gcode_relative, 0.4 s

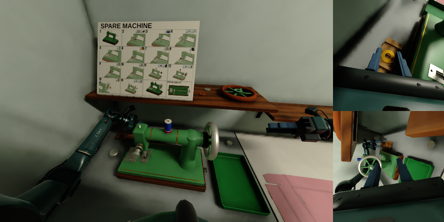R 502 -362 1031, 26 90 -35, 40 -44 -80, 39. L 571 193 886, 24 -78 -58, -95 -30 1, 33. Base. Head 8 35. Camera 116 12 1346, 81 12 -57, 14 -99 0

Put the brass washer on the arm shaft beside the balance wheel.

T2 G91 G1 X-17.5 Y4.2 Z32.7 A-13.9 B1.4 C9.0 S22.4
